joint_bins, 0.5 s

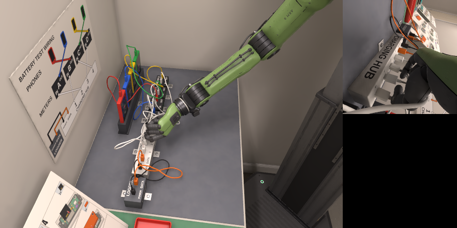R joints -9 26 75 4 -48, 499 -409 69, 66 -64 -39, 70 72 0, 10, tips 18 29 106, 18 64 108, 7 45 63, -10 43 55. Torso joints 876. Base. Camera 807 157 824, -41 -55 -73, -80 60 0

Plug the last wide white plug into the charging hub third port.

127 128 131 126 128 23 128 128 128 128 128 127 128 127 130 128 127 130 128 128 128 128
